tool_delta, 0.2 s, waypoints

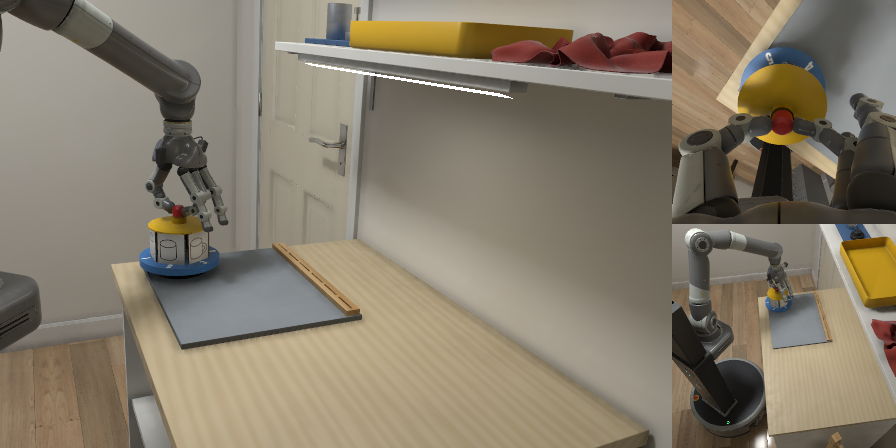R -326 394 1310, 0 100 0, 90 0 -43, 23, tips 0 -26 158, 30 94 176, 0 20 160, -30 98 175. Base. Camera 541, 2 29 96, 100 -5 0

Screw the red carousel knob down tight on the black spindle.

R499499500500500551485t500505498i500500500m500493497r500498501 B500500500
